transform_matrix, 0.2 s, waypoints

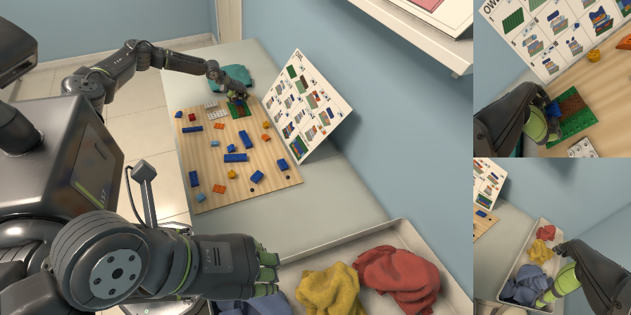R 370 -261 414, 0 0 -100, 100 0 0, 96, tips 15 -12 123, 21 106 124, 4 106 125, -13 107 122, -28 104 102. L 511 552 43, 0 0 -100, -99 -12 0, 16, tips 17 -25 107, 17 -68 107, 7 -45 63, -10 -42 56, -22 -42 51. Base. Camera 377 -349 820, 7 59 -80, 99 -16 -3
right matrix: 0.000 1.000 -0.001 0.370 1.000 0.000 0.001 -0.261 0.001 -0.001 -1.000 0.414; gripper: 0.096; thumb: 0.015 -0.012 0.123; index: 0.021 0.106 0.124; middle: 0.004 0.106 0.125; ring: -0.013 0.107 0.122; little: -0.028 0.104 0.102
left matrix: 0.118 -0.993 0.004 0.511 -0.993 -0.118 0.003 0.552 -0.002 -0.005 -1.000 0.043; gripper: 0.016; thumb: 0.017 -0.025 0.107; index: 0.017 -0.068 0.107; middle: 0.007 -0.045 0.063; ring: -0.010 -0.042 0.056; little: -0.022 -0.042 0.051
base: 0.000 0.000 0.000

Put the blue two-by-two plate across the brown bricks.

left matrix: 0.119 -0.993 0.004 0.512 -0.993 -0.119 0.003 0.550 -0.002 -0.005 -1.000 0.044; gripper: 0.000; thumb: 0.018 -0.038 0.102; index: 0.019 -0.056 0.102; middle: 0.007 -0.044 0.063
